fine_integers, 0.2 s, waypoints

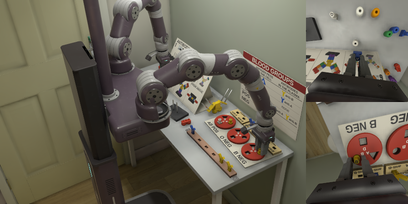R 499 -299 40, 0 0 -100, 3 100 0, 28. L 358 387 117, 1 2 -100, 6 100 2, 13. Base. Camera -316 -1201 1164, 28 76 -58, 91 -40 -8
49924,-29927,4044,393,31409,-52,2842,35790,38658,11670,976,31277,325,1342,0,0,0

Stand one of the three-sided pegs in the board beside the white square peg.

49923,-29914,4048,391,31407,-59,2842,36316,32534,13284,1231,31357,68,824,-17,16,1
